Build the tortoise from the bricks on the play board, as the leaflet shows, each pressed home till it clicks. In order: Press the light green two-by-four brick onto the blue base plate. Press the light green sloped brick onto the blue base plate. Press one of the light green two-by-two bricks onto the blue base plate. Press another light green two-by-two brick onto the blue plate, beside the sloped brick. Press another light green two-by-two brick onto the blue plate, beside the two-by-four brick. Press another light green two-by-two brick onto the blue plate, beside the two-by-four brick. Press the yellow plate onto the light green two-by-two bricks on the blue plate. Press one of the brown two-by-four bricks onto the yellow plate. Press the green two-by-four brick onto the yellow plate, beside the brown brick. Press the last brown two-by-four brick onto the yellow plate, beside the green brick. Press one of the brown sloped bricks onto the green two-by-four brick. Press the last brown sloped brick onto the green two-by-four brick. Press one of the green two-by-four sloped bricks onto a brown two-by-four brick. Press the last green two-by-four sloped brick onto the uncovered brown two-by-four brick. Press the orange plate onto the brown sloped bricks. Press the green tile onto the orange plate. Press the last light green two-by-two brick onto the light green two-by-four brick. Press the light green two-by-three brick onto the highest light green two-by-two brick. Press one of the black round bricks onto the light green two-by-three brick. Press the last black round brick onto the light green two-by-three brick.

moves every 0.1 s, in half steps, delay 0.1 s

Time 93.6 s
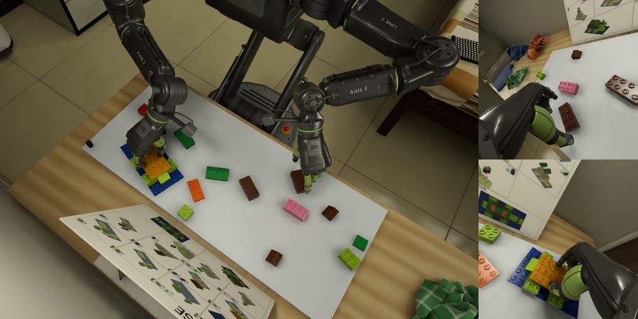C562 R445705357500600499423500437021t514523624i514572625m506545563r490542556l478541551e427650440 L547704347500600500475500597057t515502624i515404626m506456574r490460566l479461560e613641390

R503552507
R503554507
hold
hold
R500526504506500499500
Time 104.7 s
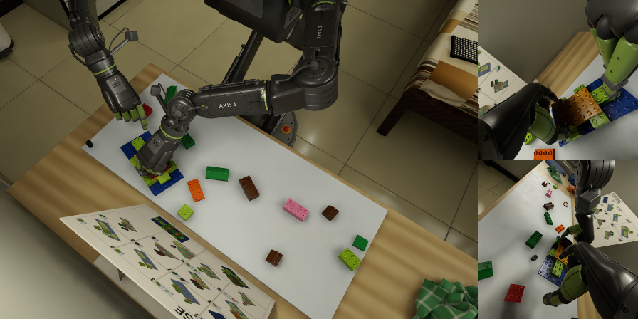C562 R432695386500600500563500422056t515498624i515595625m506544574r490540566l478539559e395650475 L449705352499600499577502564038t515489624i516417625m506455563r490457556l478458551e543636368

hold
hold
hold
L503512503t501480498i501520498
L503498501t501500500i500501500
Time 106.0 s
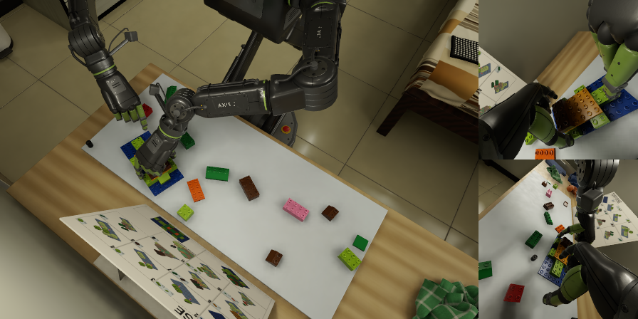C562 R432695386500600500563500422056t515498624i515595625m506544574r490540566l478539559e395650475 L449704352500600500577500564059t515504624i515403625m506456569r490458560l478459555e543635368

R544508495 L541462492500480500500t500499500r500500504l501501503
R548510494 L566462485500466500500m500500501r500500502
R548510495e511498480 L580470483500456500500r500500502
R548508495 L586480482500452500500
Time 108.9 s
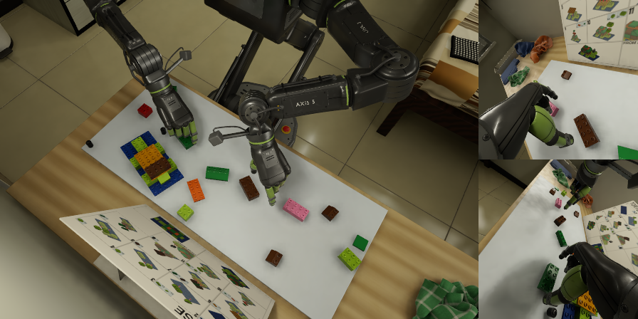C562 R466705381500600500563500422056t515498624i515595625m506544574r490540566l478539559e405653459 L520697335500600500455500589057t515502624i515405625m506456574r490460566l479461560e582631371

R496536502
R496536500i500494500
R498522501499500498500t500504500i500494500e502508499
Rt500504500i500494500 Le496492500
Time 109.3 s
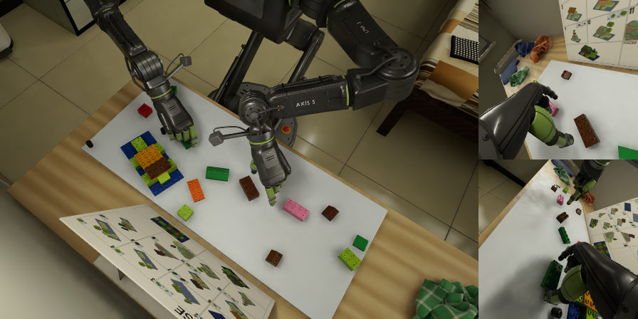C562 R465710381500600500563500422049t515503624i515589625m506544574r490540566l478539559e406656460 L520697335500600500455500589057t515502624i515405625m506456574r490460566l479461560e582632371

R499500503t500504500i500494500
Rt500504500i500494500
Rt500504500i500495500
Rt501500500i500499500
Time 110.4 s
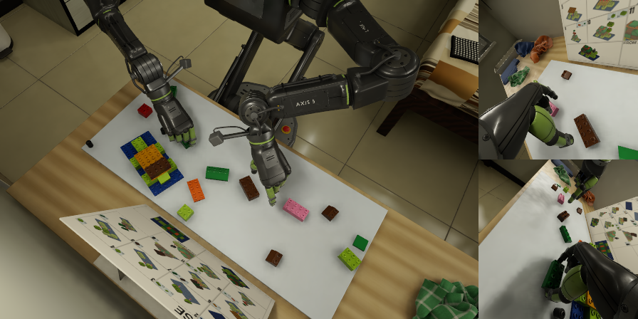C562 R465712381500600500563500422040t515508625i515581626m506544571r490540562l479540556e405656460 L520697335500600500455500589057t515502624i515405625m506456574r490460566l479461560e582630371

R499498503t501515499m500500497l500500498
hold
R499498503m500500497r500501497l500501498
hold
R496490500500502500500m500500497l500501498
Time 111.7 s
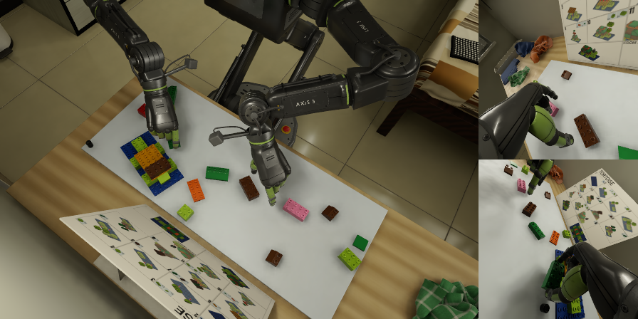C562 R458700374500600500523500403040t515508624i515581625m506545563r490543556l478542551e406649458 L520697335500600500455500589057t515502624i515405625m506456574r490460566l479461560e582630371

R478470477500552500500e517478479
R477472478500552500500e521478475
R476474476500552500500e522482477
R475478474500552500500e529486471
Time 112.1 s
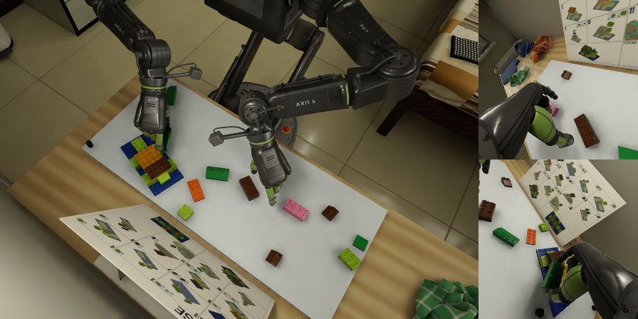C562 R453695368500600500484500401040t515508624i515581625m506545563r490543556l478542551e409645454 L520697335500600500455500589057t515502624i515405625m506456574r490460566l479461560e582630371

R474482472500552500500e532486470
R474490472498552501500
R473502475498552501500
R477516478500550500500
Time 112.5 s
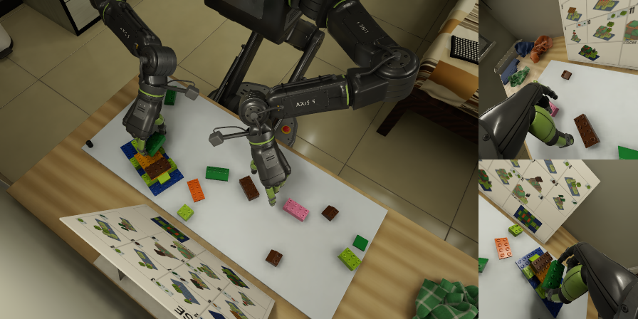C562 R447692361500600500447500415040t515508624i515581625m506545563r490543556l478542551e416642447 L520697335500600500455500589057t515502624i515405625m506456574r490460566l479461560e582631371

R484530483500546500500
R490534492500536500500
R495532498500522500500
R497522499499512503500
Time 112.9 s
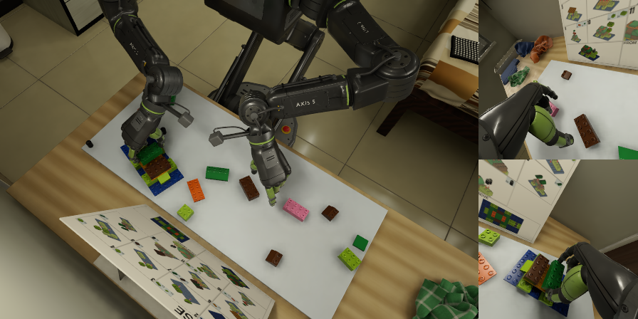C562 R444699358501600500423500436040t515508624i515581625m506545563r490543556l478542551e424646441 L520697334500600500455500589057t515502624i515405625m506456574r490460566l479461560e582631371

R498514501
R501506502500500500500
R499500503
hold
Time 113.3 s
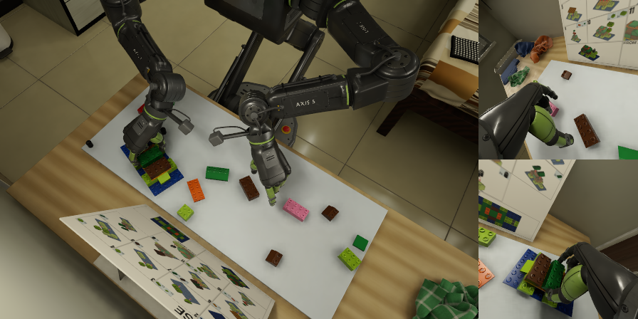C562 R444702357500600500421500438040t515508624i515581625m506545563r490543556l478542551e426648440 L520697335500600500455500589057t515502624i515405625m506456574r490460566l479461560e582631371

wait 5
R502502499
R505506496
R505506497
R503506501
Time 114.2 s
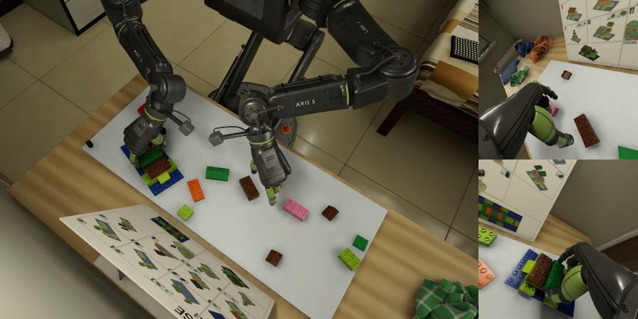C562 R444702357500600500421500438040t515508624i515581625m506545563r490543556l478542551e427648440 L520697335500600500455500589057t515502624i515405625m506456574r490460566l479461560e582631371

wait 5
Rt501525497i503476496m500500501r499500501
R499502503t502538492i504464490
R499506503t502539492i504463490
R500508504t503540491i505462489r500500499
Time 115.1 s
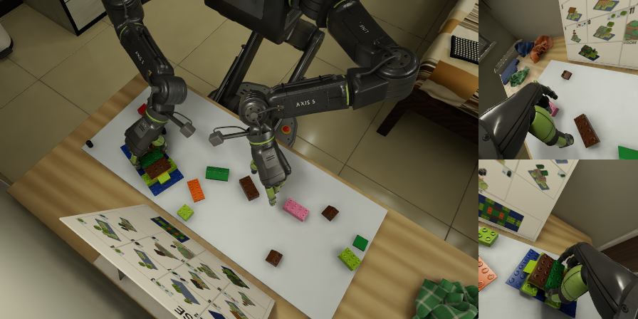C562 R445703356500600500421500438039t515508624i515581625m506545563r490543556l478542551e427649440 L520697335500600500455500589057t515502624i515405625m506456574r490460566l479461560e582631371

R500512504m500500499
R500516504i505462489
R502518504
R502522504e504504498
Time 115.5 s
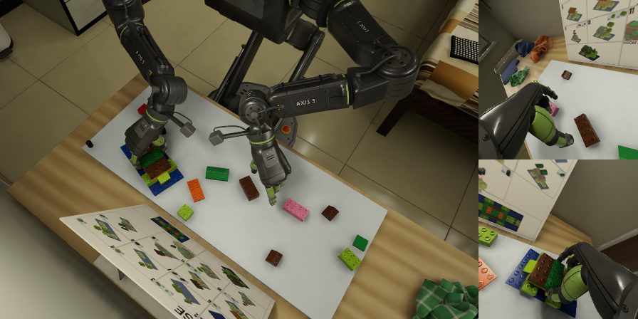C562 R445704357500600499421499439039t515509624i517581625m506545563r490543556l478542551e427649440 L520697335500600500455500589057t515502624i515405625m506456574r490460566l479461560e582631371

R500526504
R501526506
R502528508
R501530506
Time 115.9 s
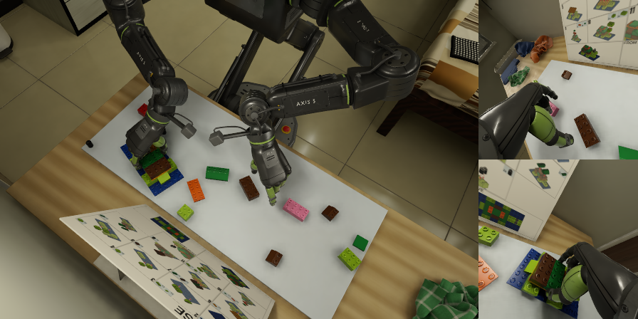C562 R445705356499600499421499438039t514509624i513581625m506545563r490543556l478542551e428649440 L520697335500600500455500589057t515502624i515405625m506456574r490460566l479461560e582630371

R501530506
hold
hold
R500510504t502520498i503480497 L498498501
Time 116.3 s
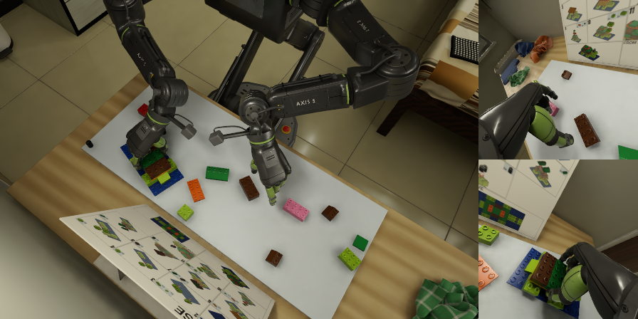C562 R445706356499600499421499438039t514509624i513581625m506545563r490543556l478542551e428650440 L520697335500600500455500589057t515502624i515405625m506456574r490460566l479461560e582630371

R499498503t499500500i500499500
R499496503t500498500i500502500
Rt500496500i500504500
Rt500492500i500510500m500499503r500499502l500499501
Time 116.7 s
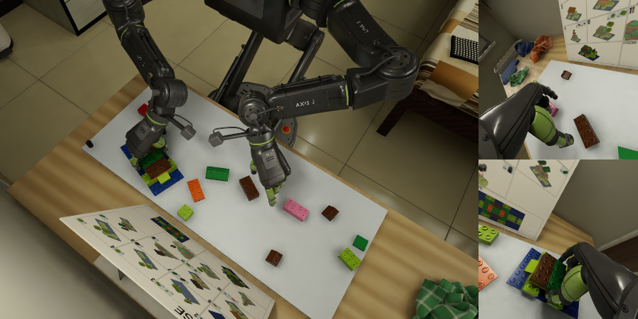C562 R445705356500600500421500438043t514506624i513582625m506545563r490543556l478542551e428649439 L520697334500600500455500589057t515502624i515405625m506456574r490460566l479461560e582630371

R502494504t501489500i501514500m500499506r500497503l500500503
R501490502t501493500i501510500r500498506l500499503
R501484502t501498500m500500506r500499504l501499506
R500476509500496500500i501500500m500500506r500500503l501498505
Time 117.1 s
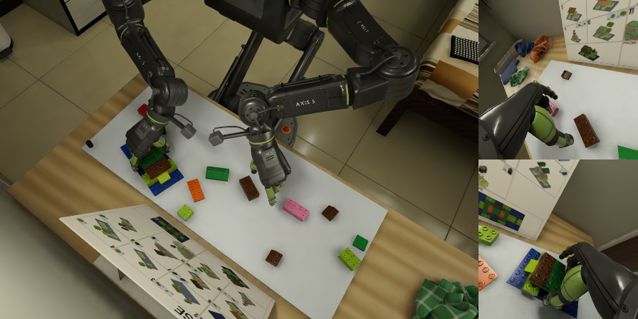C562 R445704356500600500421500438058t515496624i514595625m506544568r490540560l478541554e428649440 L520697335500600500455500589057t515502624i515405625m506456574r490460566l479461560e582630371

R500466520500492500500t500502500r500500502 L499498503
R502462543500486500500m500500503r500500502l501499502 L493502508
R505464568499476498500r500500502e436476543 L486508513
R506474585499470498500r500500502l500500501 L484510514
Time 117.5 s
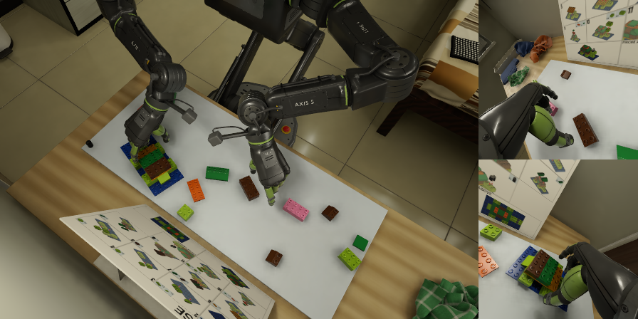C562 R446698363500600500427500432056t515498624i515595625m506543574r490540563l479539559e422646443 L519698335500600500455500589057t515502624i515405625m506456574r490460566l479461560e581631371

R506484594500466500500r500500502 L484508514
R507494598500464500500r500500502 L484508514
R509500597502464499500 L486510513
R509506597502464499500 L485510511
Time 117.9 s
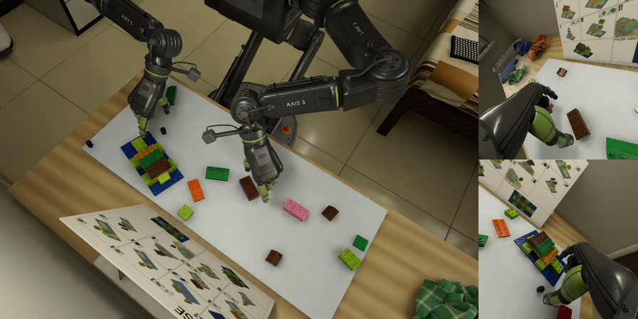C562 R447695383500600499447499415056t515498624i515595625m506544574r490540566l478539559e407644456 L515701338500600500455500589057t515502624i515405625m506456574r490460566l479461560e578631370

R508510595502464499500e450502574 L485510511
R508514595502464499500e458500572 L485512511498498501500
R508516593500464500500e459502578 L487514510
R508524593500466500500 L494510507
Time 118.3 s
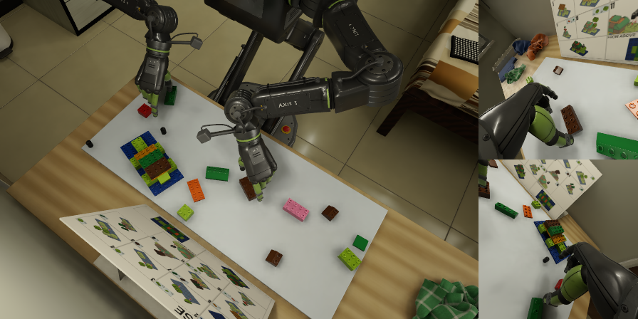C562 R449698403500600500471500404056t515498624i515595625m506544574r490540566l478539559e396644472 L512704340500600500454500589057t515502624i515405625m506456574r490460566l479461560e575632369

R507526587502470499500 L498504505
R505528564502478499500
R502526539500484500500
R501516517
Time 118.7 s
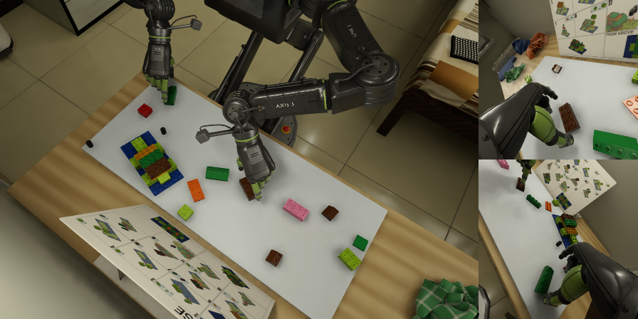C562 R451703419500600499491499400056t515498624i515595625m506544574r490540566l478539559e390647487 L512705341500600500454500589057t515502624i515405625m506456574r490460566l479461560e574634369

hold
hold
hold
hold
L499518503t500493500i500505500
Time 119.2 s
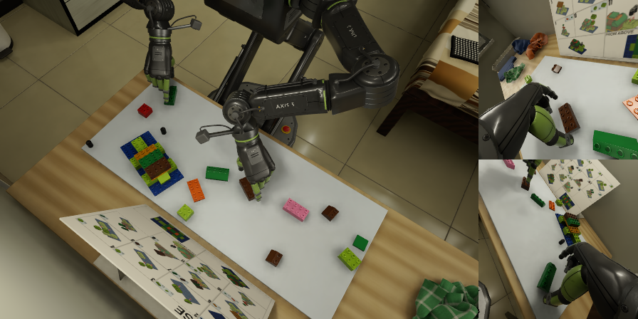C562 R451705420500600499493499400056t515498624i515595625m506544574r490540566l478539559e390649490 L512705340500600500454500589057t515502624i515405625m506456574r490460566l479461560e573634369

L499536503
L500534500t500493500i500505500
L501522502t500493500i500505500
L501510502t500494500i500505500
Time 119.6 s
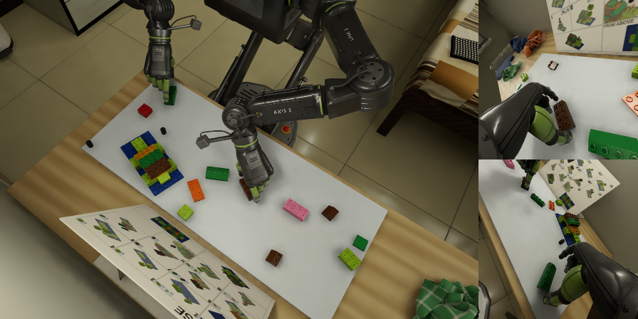C562 R451705420500600500493500400056t515498624i515595625m506544574r490540566l478539559e390649489 L512712340500600500454500589047t515495624i515410625m506456574r490460566l479461560e572636368

Lt500494500i500505500
Lt500495500i500505500
Lt500499500i500501500
Lt500494500i500506500r500500499l500500499
Lt500489500i500511500m500500497r500500497l501500498
Lt501485499i501515499l501500497
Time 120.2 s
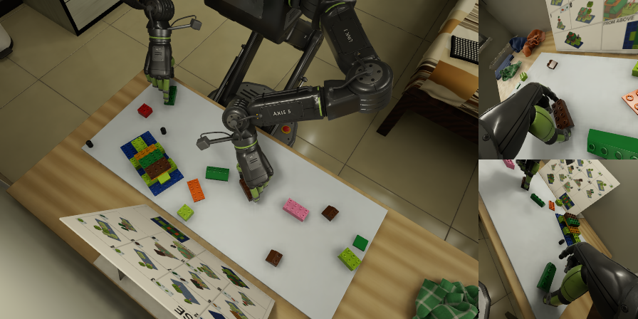C562 R451705420500600499493499400056t515498624i515595625m506544574r490540566l478539559e390649489 L512713341500600500454500589040t515490624i515414625m506456574r490460566l479461560e572637368

Lm500500497r500500497
L499496503500502500500t501485499i501515499m500500497r500500497l501500497
L495482504500504500500m500500497e498486501
L489466505500508500500m500500497r500500497l500500497
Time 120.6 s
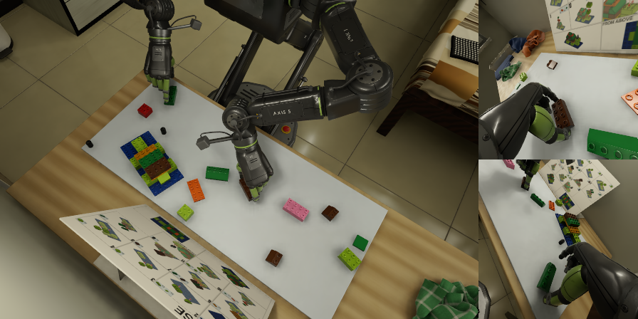C562 R451705420500600499493500400056t515498624i515595625m506544574r490540566l478539559e390649489 L511712341500600500455500589038t515489624i515416625m506456570r491460562l480461556e572637368

L470450512500518500500m500500497r500500497
L452440520500530500500
L432436525500540500500m500500497r499499497l500499498
L419438529500544500500e464466499
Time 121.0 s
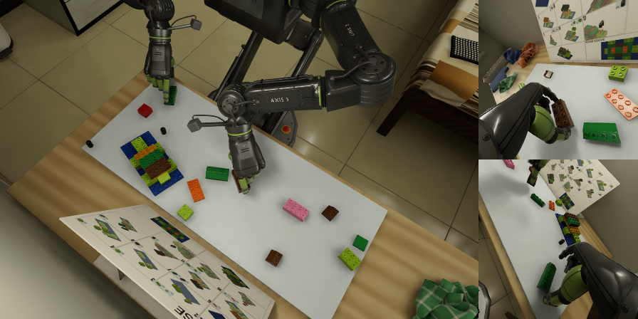C562 R451705420500600499493500400056t515498624i515595625m506544574r490540566l478539559e390649489 L504701343500600500471500596038t515489624i515416625m506456566r491460559l479461554e571632368

L413444531500544500500e453468499
L410448530500544500500m500499498r500499499l500499499e452472500
L407456532500546500500e450480501
L405460533500546500500e446482503
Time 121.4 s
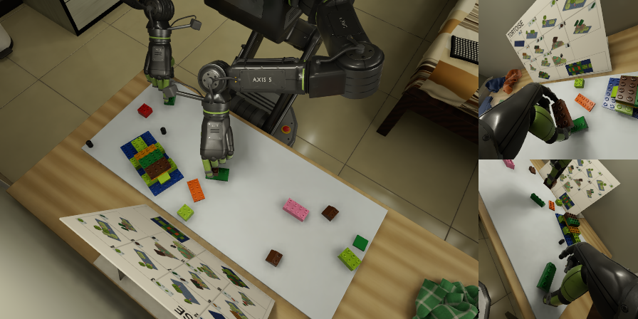C562 R451705420500600499493500400056t515498624i515595625m506544574r490540566l478539559e390649489 L487691349500600500500500600038t515489624i515416625m506456564r490459557l479460552e562626368

L404470535500544500500r500499499l500499499e444488504
L401474534501544502500e441492505
L401486534501544502500e439500506
L401500534500544500500e435508508
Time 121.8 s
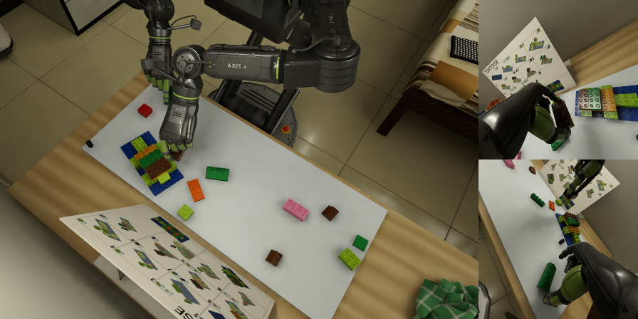C562 R451705420500600499493500400056t515498624i515595625m506544574r490540566l478539559e390649489 L462684357500600500538500593039t515489624i515416625m506455563r490458556l478459551e549622369

L407522532500544500500e437520507
L414540528499544503500e443532506
L438558522499542503500e461542502
L462570513501536502500e479546498
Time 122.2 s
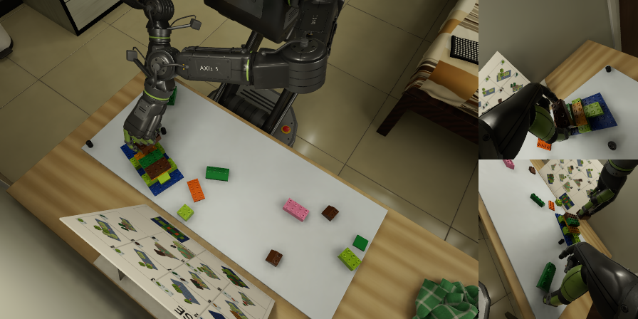C562 R450705420501600499493499400056t515498624i515595625m506544574r490540566l478539559e390649489 L442690364501600500566500575039t515489624i515416625m506455563r490458556l478459551e535626371

L483558506501524502500
L496540502499514503500
L501522502
L503510501500502500500
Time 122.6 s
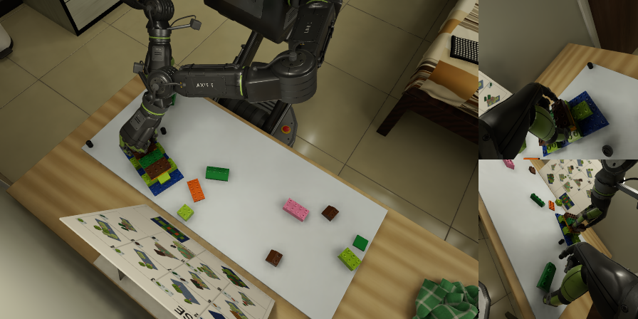C562 R451705420501600499493499400056t515498624i515595625m506544574r490540566l478539559e390649489 L438701365500600500577500563039t515489624i515416625m506455563r490458556l478459551e532634370

hold
hold
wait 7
L504498500
hold
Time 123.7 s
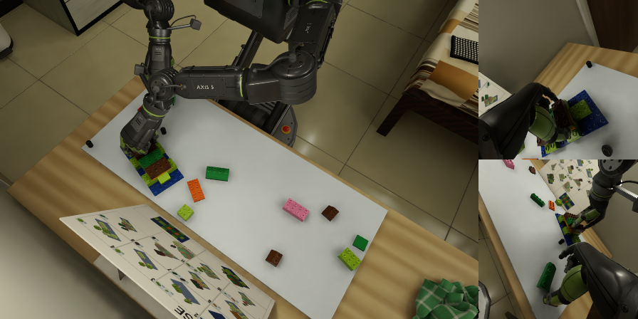C562 R451705420501600499493499400056t515498624i515595625m506544574r490540566l478539559e390649489 L438702365500600500578500563039t515489624i515416625m506455563r490458556l478459551e532635370

hold
hold
L505502497
L508506494
L508508494
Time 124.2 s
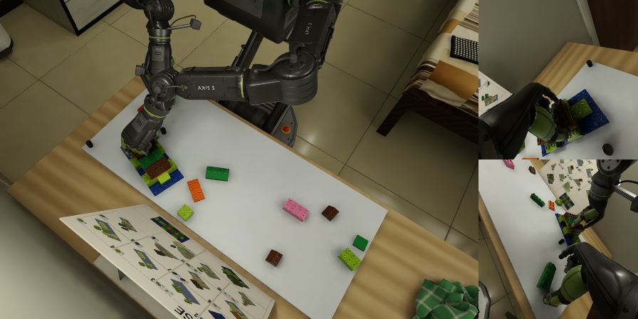C562 R450705420501600499493499400056t515498624i515595625m506544574r490540566l478539559e390649489 L439703365500600500578500563039t515489624i515416625m506455563r490458556l478459551e533635370

L504508498
L503504501500498500500t499485498r500499500
L503502501
hold
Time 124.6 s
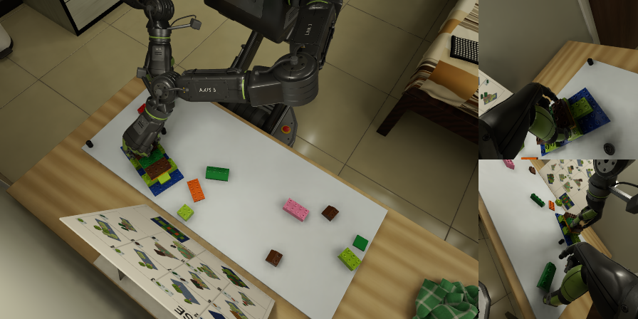C562 R451705420501600499493499400056t515498624i515595625m506544574r490540566l478539559e390649489 L439704364500600500577500563039t515489624i515416625m506455563r490457556l478459551e533636370

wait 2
Lt501475496i503525497l500500501
Lt502463491i504537492
L503506501t502462490
L503510501t502461490i503538490l501500500
L503514501
L504518500i503539490
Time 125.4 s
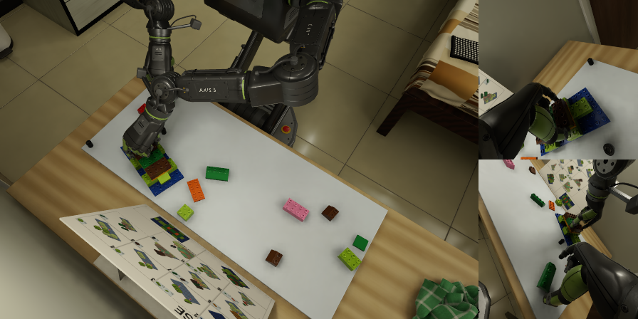C562 R451705420500600499493499400056t515498624i515595625m506544574r490540566l478539559e390649489 L439704364500600500577500564037t515488624i516416625m506455563r490457556l478459551e533636370

L504520500
L506524499
L507526501
L507526501
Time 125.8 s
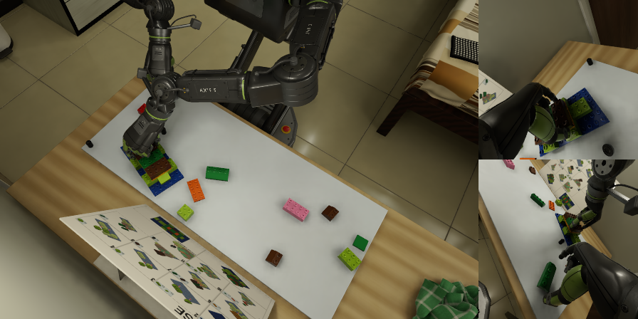C562 R451705420500600499493499400056t515498624i515595625m506544574r490540566l478539559e390649489 L439705364499600499578501563038t514488624i514417625m506455563r490457556l478459551e533637370

L507530501
L509532500
L509532500
hold
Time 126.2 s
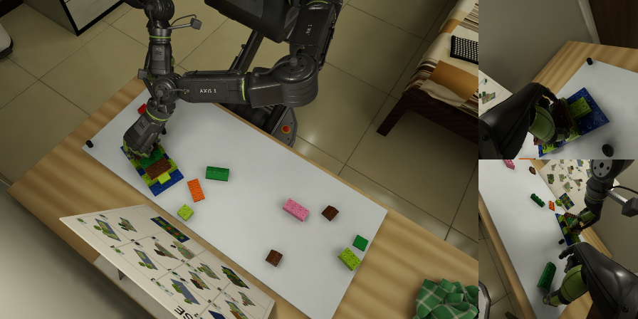C562 R451705421500600499493499400056t515498624i515595625m506544574r490540566l478539559e390649489 L439705364499600499578502563037t514488624i514416625m506455563r490457556l478459551e533637370

hold
hold
L504512500t502480497i503520498
L503498501t500501500i500501500
L502496499t500502500i500498500
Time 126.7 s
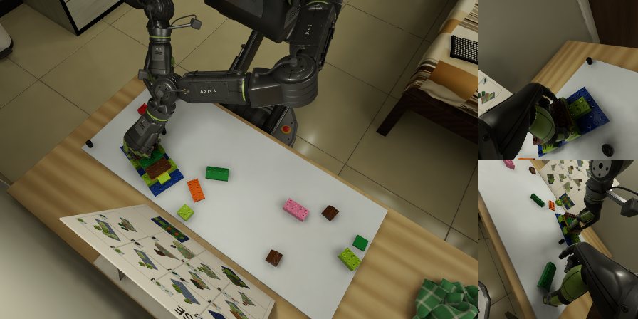C562 R451705421500600499493499400056t515498624i515595625m506544574r490540566l478539559e390649489 L439706364499600499578501563038t514488624i514416625m506455563r490457556l478459551e533637370

L503496501t499504500i499496500
Lt500510500i500491500m500501503r500501502l500501501
Li501491500m500500506r500500504l500501504
L501490502t501505500i501497500m500502507r500501504l500501503e496490502
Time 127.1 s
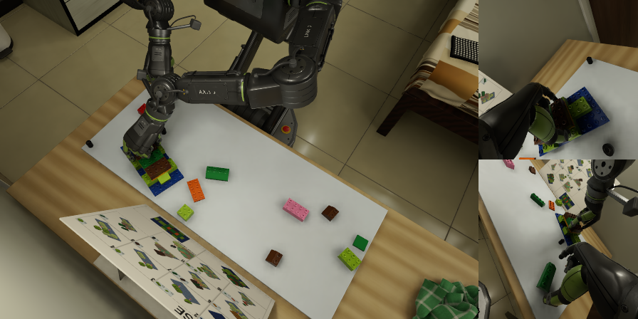C562 R450705420501600499493500400056t515498624i515595625m506544574r490540566l478539559e390649489 L439706364500600500577500563043t514492624i514413625m506455563r490457556l478459551e533637370

L501484502t501500500i501502500m500501507r500503504l501501506
L501472502t501498500m500500505r500503504
L503464501r500502504
L503474501m500499502r500500502l500500502
